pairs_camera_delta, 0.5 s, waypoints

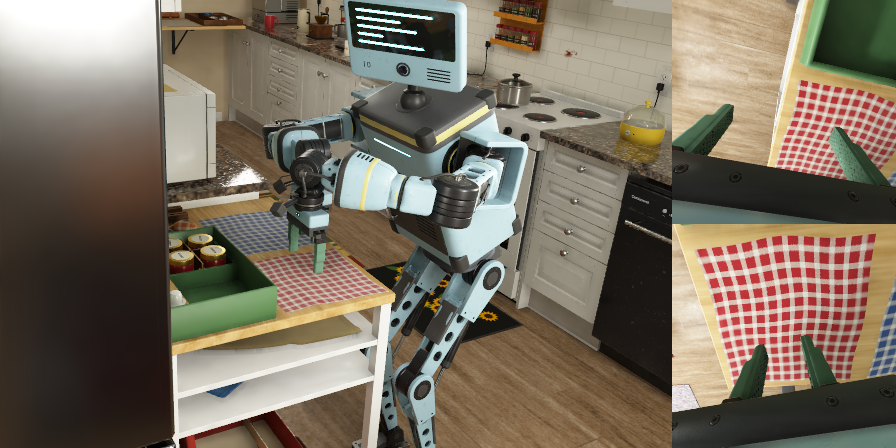R -67 23 1787, -6 92 39, -62 -34 71, 39. L -69 73 1610, -6 92 39, -50 -36 79, 110. Base. Camera 848, 6 -92 -39

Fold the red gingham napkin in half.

R: position x=+29 y=+11 z=+24 rotation rx=-0.2 ry=+1.9 rz=+0.9 | L: position x=-25 y=+5 z=+41 grip=-21 | base forward=+0 left=+0 turn_left=+0.0
